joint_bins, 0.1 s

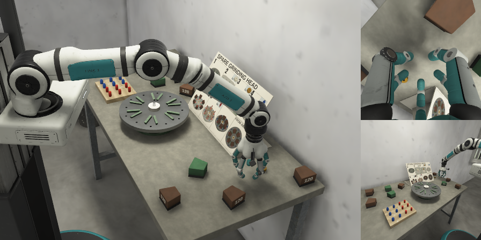R joints -8 77 49 0 53 -112, 755 94 68, 0 0 -100, -50 87 0, 58, tips 0 -37 147, 35 -12 146, 22 30 147, -22 30 146, -35 -11 147. Torso joints 822. Base. Camera 538 -1022 1082, -3 81 -58, 100 5 2

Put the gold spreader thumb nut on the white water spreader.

128 128 128 128 128 128 94 128 128 128 128 128 128 128 128 128 128 128 128 128 128 128 128 138 140 128
